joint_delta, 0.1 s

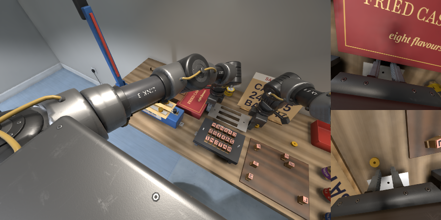R joints 88 1 -129 45 -59 24 53, 655 -155 10, 0 -1 -100, -100 1 0, 27. L joints 85 -14 -139 29 -57 37 56, 658 69 11, 0 1 -100, 100 -1 0, 27. Torso joints 763. Base. Camera 114 38 623, 52 31 -80, 51 -86 0

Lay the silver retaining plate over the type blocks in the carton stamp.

R506504509514499496504500 L507502514511496494500499 B500500500
